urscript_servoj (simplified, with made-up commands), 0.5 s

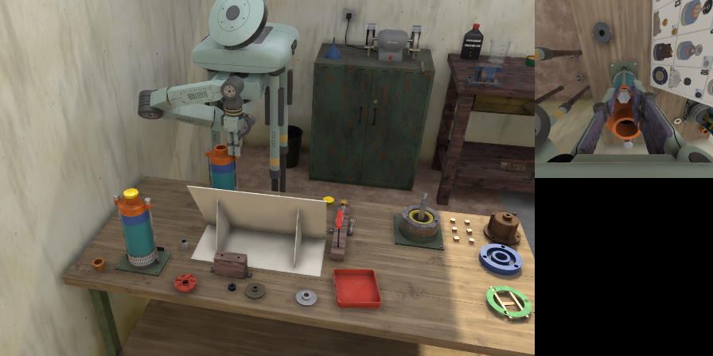R joints 62 107 -47 137 -46 104 2, 449 58 288, 0 1 -100, 100 -8 0, 25. Torso joints 617. Base. Camera 1956 509 1142, -83 -18 -53, -21 98 0
servoj([1.0743, 1.8623, -0.8119, 2.3842, -0.7959, 1.8110, 0.0396])
rq_move(203)
set_torso([0.617])
set_base([0.000, 0.000, 0.0000])

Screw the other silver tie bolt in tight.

servoj([1.0639, 1.8462, -0.8044, 2.3934, -0.7970, 1.8269, -0.9772])
set_torso([0.619])
set_base([0.000, 0.000, -0.0001])
